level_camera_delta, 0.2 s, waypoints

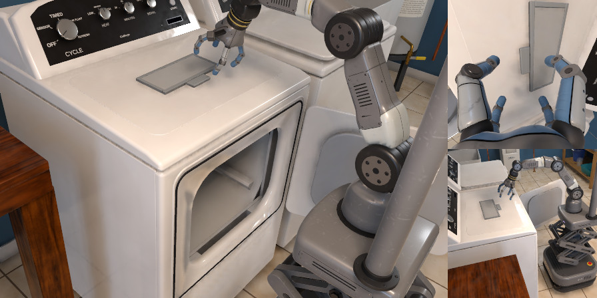R 17 472 1112, -36 89 30, -4 -33 94, 94, tips 0 -54 123, 54 0 123, 0 54 123, -54 0 123. Camera 1486, 5 57 82, 100 -8 0

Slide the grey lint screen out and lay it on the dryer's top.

R510455491500500500508t500496500i505500500m500505500r495500500
